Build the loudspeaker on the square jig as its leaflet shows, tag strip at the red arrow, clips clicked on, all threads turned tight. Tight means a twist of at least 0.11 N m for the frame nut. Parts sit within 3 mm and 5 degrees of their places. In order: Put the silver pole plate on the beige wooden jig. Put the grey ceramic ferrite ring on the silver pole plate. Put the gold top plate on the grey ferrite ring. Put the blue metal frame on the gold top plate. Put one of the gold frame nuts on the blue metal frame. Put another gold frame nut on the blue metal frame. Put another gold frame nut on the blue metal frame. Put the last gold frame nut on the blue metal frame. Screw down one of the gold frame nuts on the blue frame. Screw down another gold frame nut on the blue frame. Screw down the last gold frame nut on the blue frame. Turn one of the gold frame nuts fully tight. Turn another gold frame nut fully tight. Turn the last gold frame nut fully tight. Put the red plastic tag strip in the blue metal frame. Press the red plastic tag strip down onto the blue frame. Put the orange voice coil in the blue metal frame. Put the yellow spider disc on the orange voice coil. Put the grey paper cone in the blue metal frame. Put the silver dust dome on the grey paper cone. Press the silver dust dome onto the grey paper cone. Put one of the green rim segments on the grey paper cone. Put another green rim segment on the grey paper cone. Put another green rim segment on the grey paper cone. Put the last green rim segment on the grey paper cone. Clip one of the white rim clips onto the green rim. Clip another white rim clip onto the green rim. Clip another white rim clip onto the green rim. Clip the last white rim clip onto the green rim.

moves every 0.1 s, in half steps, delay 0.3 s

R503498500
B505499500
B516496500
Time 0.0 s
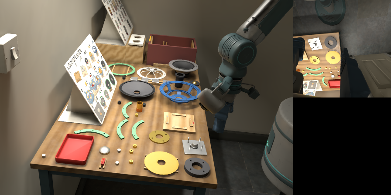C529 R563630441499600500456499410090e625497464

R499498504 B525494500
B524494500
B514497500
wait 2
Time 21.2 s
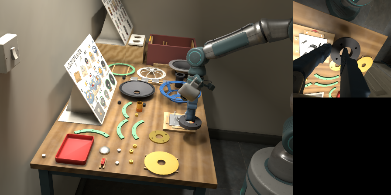C529 R555668516498597478491478403031e633561495

R485516562502498501500
R491510534
hold
hold
hold
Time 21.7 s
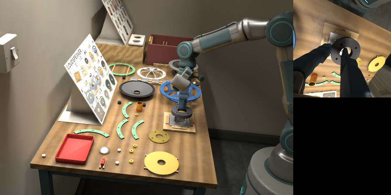C529 R550671539499597477494477403031e622566507

hold
hold
hold
R500496497
hold
hold
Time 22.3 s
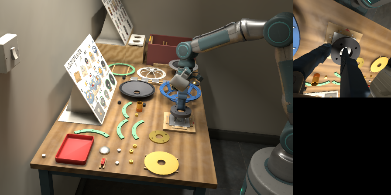C529 R549672541499598478495478403031e621566508

hold
R503498500
R504500498
R504504498500500497500
R501506498
R500506500
R501506498
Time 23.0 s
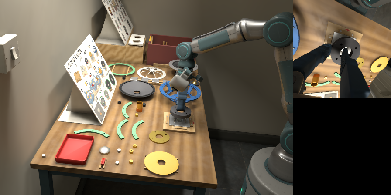C529 R549672541499598478495478403031e621566508

R503506500
R501506498
R501506498
R501508498
R503508500
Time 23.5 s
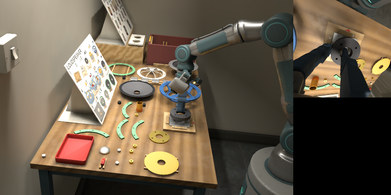C529 R549675540500598478494478403031e620567509

R503508500
R501504498
R501500498
hold
hold
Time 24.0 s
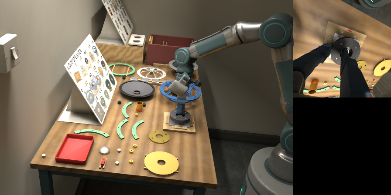C529 R549678541500598478494478403031e619568510

hold
hold
R501498498502500501510
R501496498502500501509
hold
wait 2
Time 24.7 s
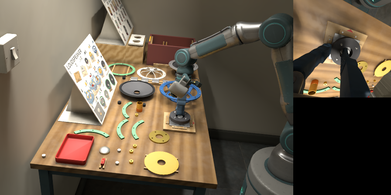C529 R549679541500598479494479402031e618568510

hold
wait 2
R501492498
R501474498
R501456498
R502450497
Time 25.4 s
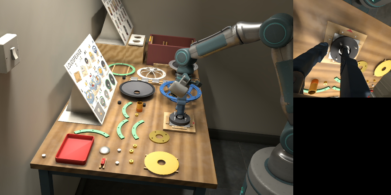C529 R549679540500598479494479402040e619568509

R501458498
R501478498
hold
hold
R482498484500530500540
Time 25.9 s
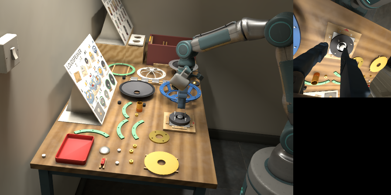C529 R549669540499598479494479402040e622566507

R461498469501560498540
R449498458504578498540
R444498454504588498540
R443496453503592500531
R440498456504592501500
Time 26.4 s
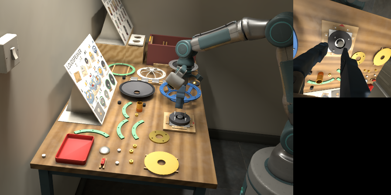C529 R545669537496598479473479406041e622566506

R442506457504592498500
R443514456504592498500
R443526456503592500500
R448534457501590498500
R452540460501582498500
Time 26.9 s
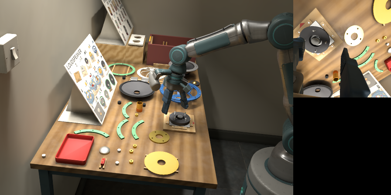C529 R529669525485598491411483457090e619565499

R460538466501568498500
R479524481500540500500
R495506494500514503500
hold
hold
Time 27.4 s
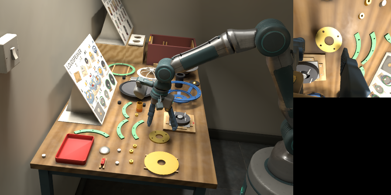C529 R515679514486599505406485532090e607571495

hold
hold
R503496502
hold
R503498502
hold
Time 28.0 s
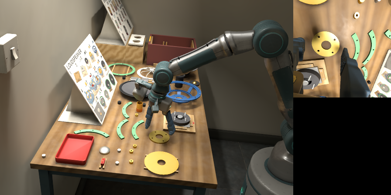C529 R514680513485599506409484538090e606571494

hold
hold
R506516499
R507536498
R504538498
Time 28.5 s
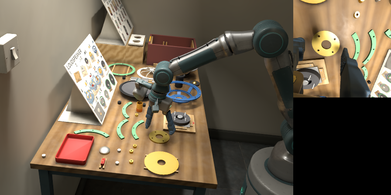C529 R514680514485599506409484538090e606571494

R507526498
R518512494500498500500
R528502487500494500500
R542498479500486500500
R552496475500478500500
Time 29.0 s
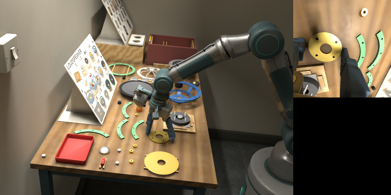C529 R516688513486599506409484538090e604573495

R560496476498476499500
R561496477498478499500
R562498482498480499500
R564498484500482500500
R565498488498484499500
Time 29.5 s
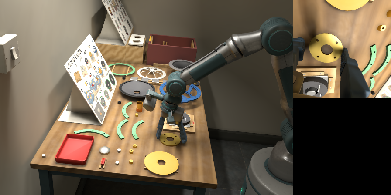C529 R528688507485599503404484522090e612568492

R564496489498488499500
R565498492500494497500
R566498493500496497500
R563498494500494500500
R561496494500494500500
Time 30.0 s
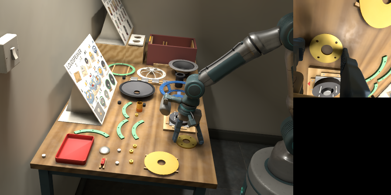C529 R544688504484599501402484508090e624563490

R551498497500494500500
R538498500
R521498499500498497500
hold
hold
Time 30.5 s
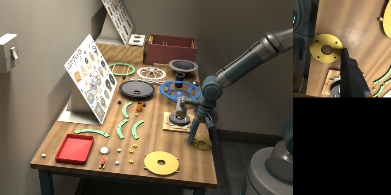C529 R559688502484599500401484503090e637559488

hold
R500500503499500507500
R499504504501500511460
R502502504501500508460
R502498501500500503460
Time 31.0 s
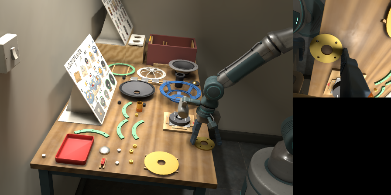C529 R561688502484599500401484502090e638559488

R500498500500500500460
R500498500500500500490
R501498498500500500490
R503494500500500500490
R503482500
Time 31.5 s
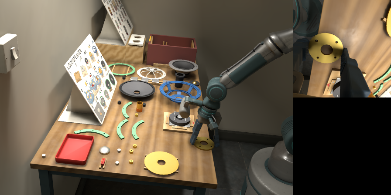C529 R561689503480598500402480502083e640559488

R503470500
R502462501
R500462500
R500476500
hold
hold
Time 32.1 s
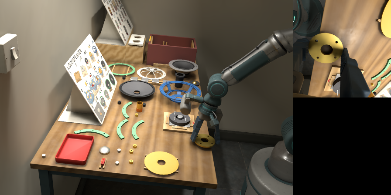C529 R561684503480598500402480502083e644558487

R503496500
R500492503
R491480518500504500500
R480464538500508500500
R470454558500510500500
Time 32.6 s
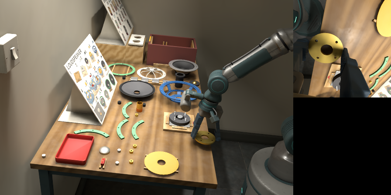C529 R561681503480598500402480502083e646558487

R461454569501512498500
R455466577501514498500
R452482582500514500500
R452498584500514500500
R453508583503514500500
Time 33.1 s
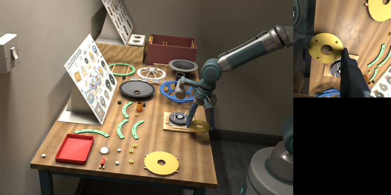C529 R554673514480598501402480509083e643558489

R459514572503512500500
R470514555502510501500
R484506531502506501500
hold
hold
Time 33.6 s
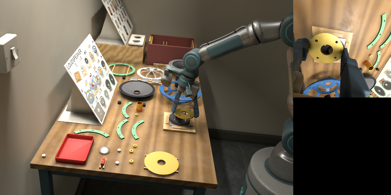C529 R541673536482598503404481521083e628562498

hold
hold
hold
hold
hold
R501496498
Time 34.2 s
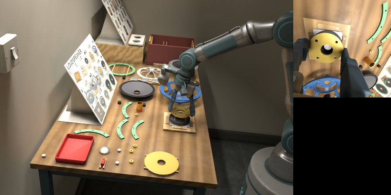C529 R539674540481598504405481524083e625563500

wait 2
R501498498
R501500498
R500504497500502500500
R500506497
R501508498
R503508500
R503508500
R501510498
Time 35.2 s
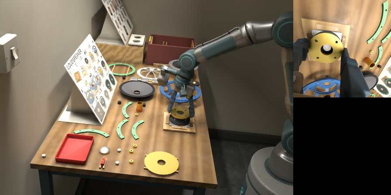C529 R538676540481598505405480525083e624564501

R501510498
R501506498
R501504498
hold
R501498498
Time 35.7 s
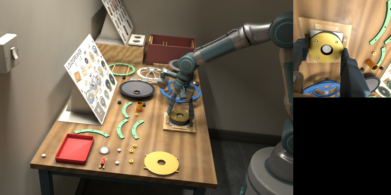C529 R539679540481598505405480524083e623564501

hold
hold
R501498498500500500510
hold
hold
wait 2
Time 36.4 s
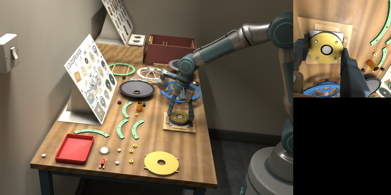C529 R539680540481598505405481524086e622565502

hold
R500490500
R499478502
R499462502
R500448500
R501452498
R501476498
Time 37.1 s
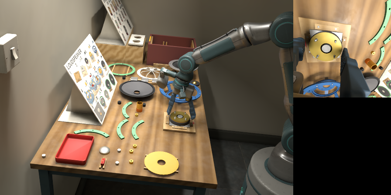C529 R538677540481598505405481525090e623564501

hold
hold
R503496500
R506490515500504500478
R508480542500512500500
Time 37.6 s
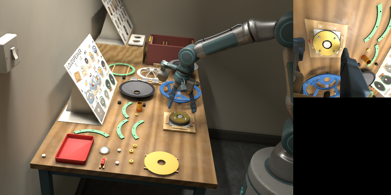C529 R538670540481598505405481525090e626563500

R512476573498520499500
R516480596498528499500
R519488606500530497500
R519496609501530498500
R519498609501532498500
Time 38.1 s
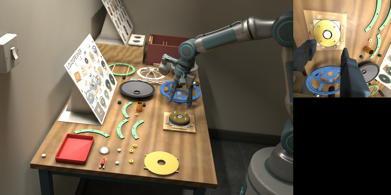C529 R540666551482598506408482535068e626564502

R519498609501532498500
R519500609501530498500
R519506609501530498500
R517512599501528498500
R513518584501524498500
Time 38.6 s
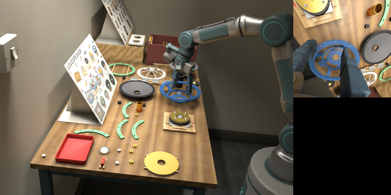C529 R545666581486599509422484560068e621568515

R510514556501518498500
R506506522
R502498501
hold
hold
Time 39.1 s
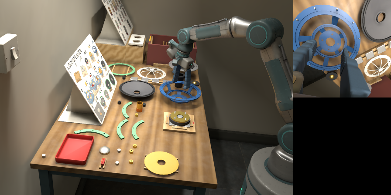C529 R548670603490599510436485576068e616577529

hold
hold
R501496496
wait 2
R500498497
hold
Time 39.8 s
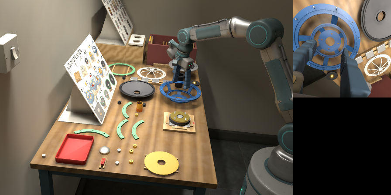C529 R548669603490599511436485575068e616577529

R500502497
R501520498
R501542498501500498500
R501556498
R501556498
R501542498
R501526498
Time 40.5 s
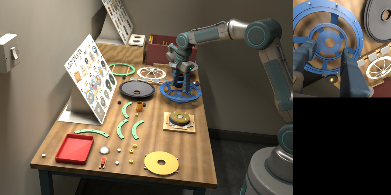C529 R548676603490599512436485575068e615578530

R501520498
R501518498502500501522
R501510498
R500502497500500500500
hold
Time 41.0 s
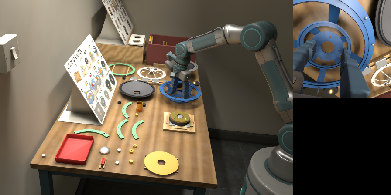C529 R548686603490599512436485575068e613581533

hold
R501486498
R501474498
R500466500
R500466497
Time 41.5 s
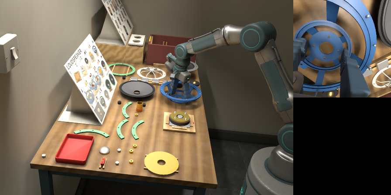C529 R548688603490599512436485575086e612581533

R500478497
hold
hold
R502496497
hold
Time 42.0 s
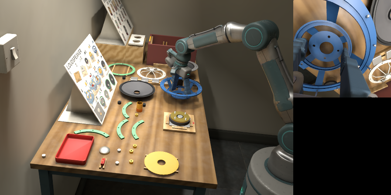C529 R548681604490599512436484575086e613580531

hold
hold
R499470482
R498446460
R496436431
R492448410498500499500
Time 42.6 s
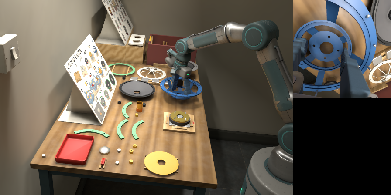C529 R548682604490599512436484575086e614580531

R490468399
R490484393
R490494389497500498500
R490496389
R491500391
